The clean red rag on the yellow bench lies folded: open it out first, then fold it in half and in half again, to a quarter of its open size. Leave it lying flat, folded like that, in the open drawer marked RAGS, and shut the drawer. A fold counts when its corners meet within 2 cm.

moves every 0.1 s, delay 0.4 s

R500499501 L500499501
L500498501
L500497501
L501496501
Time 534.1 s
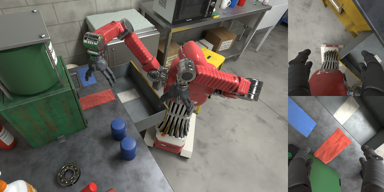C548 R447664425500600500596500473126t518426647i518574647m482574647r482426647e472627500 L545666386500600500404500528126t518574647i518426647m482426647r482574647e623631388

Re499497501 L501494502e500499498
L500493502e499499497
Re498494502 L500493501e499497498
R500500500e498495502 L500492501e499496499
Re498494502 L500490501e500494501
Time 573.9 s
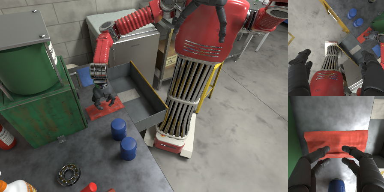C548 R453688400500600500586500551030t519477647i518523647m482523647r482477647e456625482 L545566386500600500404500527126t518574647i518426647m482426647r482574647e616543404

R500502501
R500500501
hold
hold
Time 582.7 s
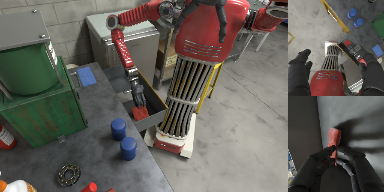C548 R504729435530578445462562568000t520494647i518510647m482507647r482491647e458630524 L545566386500600500404500527126t518574647i518426647m482426647r482574647e616543404

R491506517505500503500
R494504512504500503500
R497501506
hold
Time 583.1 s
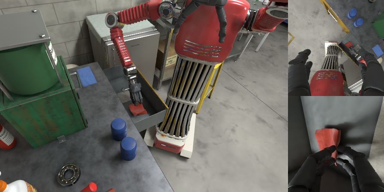C548 R499733443526585453459553574000t520494647i518510647m482507647r482492647e457628525 L545566386500600500404500527126t518574647i518426647m482426647r482574647e616543404

hold
hold
Rt498529480i500458470m500460470r500541470
Rt498513491i500476486m500478486r500523486
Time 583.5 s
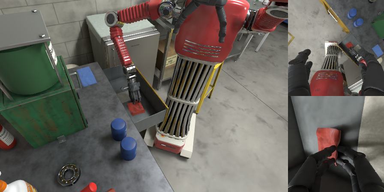C548 R497735448523587457458549577000t520494647i518510647m482507647r482492647e457626526 L545566386500600500404500527126t518574647i518426647m482426647r482574647e616543404

Rt499494498i500500497m500502497r500499497
Rt499488500i500510500m500512500r500490500
Rt499487501i500512501m500513501r500488501
Ri500511502m500512502
Rt500497501i500504501m500504501r500496501
Rt500501500
R500497501501500500500m500499500r500501500
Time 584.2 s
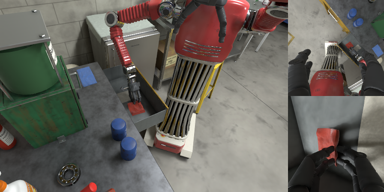C548 R497735448523587457458549577011t519486646i518513645m482513645r482487646e457626526 L545566386500600500404500527126t518574647i518426647m482426647r482574647e616543404

R499493503503500501500i500499500
R498488504506500504500
R498482504510500506500
R500479499513500507500
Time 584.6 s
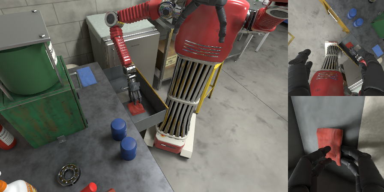C548 R497735448523587457458548577023t518480647i518520647m482520647r482480647e457626526 L545566386500600500404500527126t518574647i518426647m482426647r482574647e616543404

R506479490515500508500
R511480483516499509500
R512479480516499509500
R512481480515500508500
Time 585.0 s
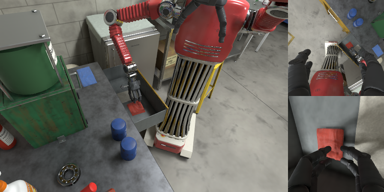C548 R496729449517593468455536582022t518481647i518519647m482520647r482481647e455623524 L545566386500600500404500527126t518574647i518426647m482426647r482574647e616543404

R509486485512500506500
R505491492507500504500
R502495497503500502500
hold
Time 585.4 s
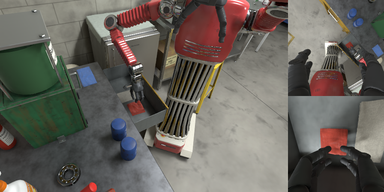C548 R500721442505599491452510587022t518481647i518519647m482520647r482481647e458635512 L545566386500600500404500527126t518574647i518426647m482426647r482574647e616543404

hold
hold
hold
R497504505498499499500
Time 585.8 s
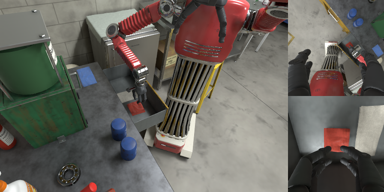C548 R501718439500600500451500587022t518481647i518519647m482520647r482481647e460639507 L545566386500600500404500527126t518574647i518426647m482426647r482574647e616543404

R493510509495499498500
R488516514493499496500
R486521517491499495500
R487522516492499496500
R490521514494499497500
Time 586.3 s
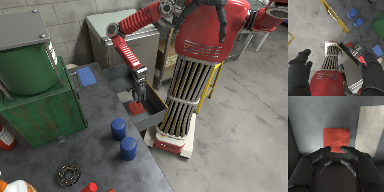C548 R500720441502600497451503587022t518481647i518519647m482520647r482481647e459637510 L545566386500600500404500527126t518574647i518426647m482426647r482574647e616543404

R494518510
R497515505
R500510500
R503506496
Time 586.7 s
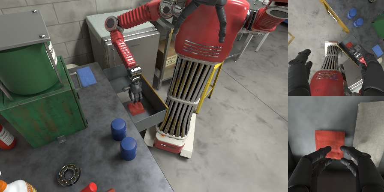C548 R495730447508599486450516585022t518481647i518519647m482520647r482481647e457631519 L545566386500600500404500527126t518574647i518426647m482426647r482574647e616543404

R505502492
R506500489
R509499485
R510498483
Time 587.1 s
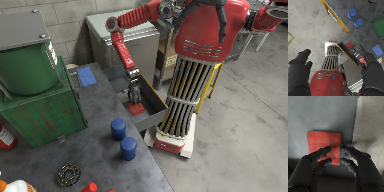C548 R495735447508599485450517585022t518481647i518519647m482520647r482481647e459634519 L545566386500600500404500527126t518574647i518426647m482426647r482574647e616543404

R511498482
R512499481
R512499480
R511499481
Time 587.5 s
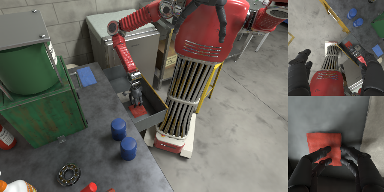C548 R498736441508599486450517585022t518481647i518519647m482520647r482481647e461639515 L545566386500600500404500527126t518574647i518426647m482426647r482574647e616543404

R511498481
R512498481
R511499483
R508499486
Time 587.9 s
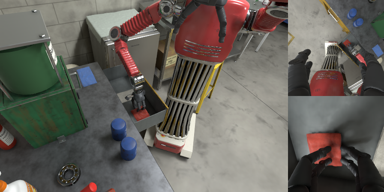C548 R503736432508599486450517585022t518481647i518519647m482520647r482481647e465646509 L545566386500600500404500527126t518574647i518426647m482426647r482574647e616543404

R506499491
R504499494
hold
hold
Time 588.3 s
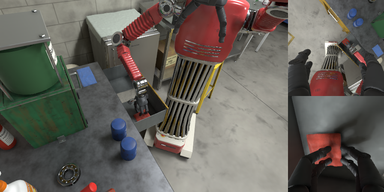C548 R507736425508599486450516585022t518481647i518519647m482520647r482481647e469650503 L545566386500600500404500527126t518574647i518426647m482426647r482574647e616543404

hold
R501498499
R502498497499501500500
R503498495500502500500
R504499494500503499500
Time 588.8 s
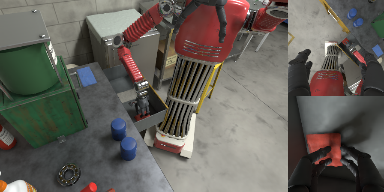C548 R508736423508599486450517585022t518481647i518519647m482520647r482481647e470651502 L545566386500600500404500527126t518574647i518426647m482426647r482574647e616543404

R505498493500503499500
R504498494500503500500
R503498495500503500500
R503499496
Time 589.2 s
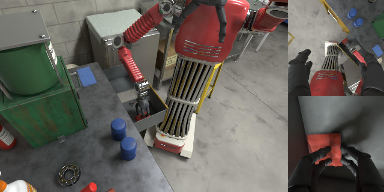C548 R509736421508599485452517586022t518481647i518519647m482520647r482481647e471652500 L545566386500600500404500527126t518574647i518426647m482426647r482574647e616543404

hold
R500499500
hold
hold
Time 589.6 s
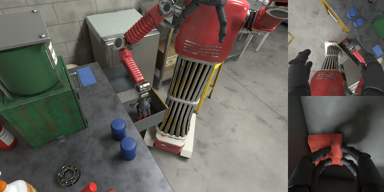C548 R511735418508599485456517588022t518481647i518519647m482520647r482481647e472654499 L545566386500600500404500527126t518574647i518426647m482426647r482574647e616543404

R499499502502500501500
R499499504505501503500
R498500505508501504500
R497500505509500505500
R497500506510500506500
R496501507509500506500
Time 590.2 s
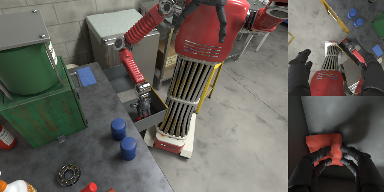C548 R510735419507599487456514589022t518481647i518519647m482520647r482481647e473654497 L545566386500600500404500527126t518574647i518426647m482426647r482574647e616543404

R496500509507500504500
R494500511504500502500
R493499513502500501500
R493499514
